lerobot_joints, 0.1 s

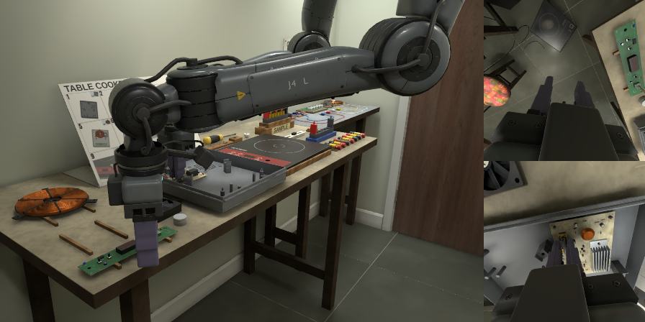R joints 1 3 6 76 -12 -77 -35, 421 -294 842, 0 0 -100, 65 -76 0, 11. L joints 12 -4 -7 72 17 -84 -9, 489 188 898, 0 -1 -100, 0 -100 1, 40. Torso joints 656. Base. Camera 467 710 1195, -21 -93 -30, -98 21 2
{"right_j1.pos": 1.3, "right_j2.pos": 3.0, "right_j3.pos": 6.1, "right_j4.pos": 75.6, "right_j5.pos": -12.3, "right_j6.pos": -77.2, "right_j7.pos": -34.6, "right_grip.pos": 12, "left_j1.pos": 11.5, "left_j2.pos": -3.9, "left_j3.pos": -7.4, "left_j4.pos": 72.3, "left_j5.pos": 17.4, "left_j6.pos": -84.1, "left_j7.pos": -9.4, "left_grip.pos": 43, "t1.pos": 656.1, "forward.pos": 0.0, "left.pos": 0.0, "turn_left.pos": 0.0}

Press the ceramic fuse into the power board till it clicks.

{"right_j1.pos": 1.2, "right_j2.pos": 2.9, "right_j3.pos": 6.2, "right_j4.pos": 76.5, "right_j5.pos": -12.4, "right_j6.pos": -78.0, "right_j7.pos": -34.5, "right_grip.pos": 0, "left_j1.pos": 11.5, "left_j2.pos": -3.9, "left_j3.pos": -7.4, "left_j4.pos": 72.3, "left_j5.pos": 17.4, "left_j6.pos": -84.1, "left_j7.pos": -9.4, "left_grip.pos": 43, "t1.pos": 656.1, "forward.pos": -0.1, "left.pos": -0.2, "turn_left.pos": 0.0}
